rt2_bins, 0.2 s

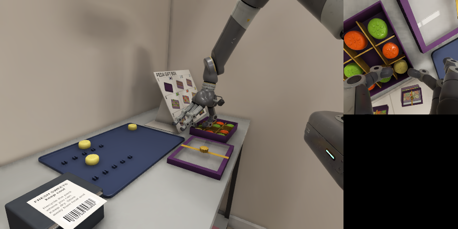R 479 -362 856, 10 11 -99, 64 76 15, 34, tips 0 -30 158, 30 111 167, 0 27 160, -30 116 164. Base. Camera 328 464 1156, 32 -90 -29, -94 -35 6

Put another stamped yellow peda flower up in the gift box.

0 128 128 128 128 128 128 196 128 128 128 128 132 124 128 129 128 128 130 126 128 128 128
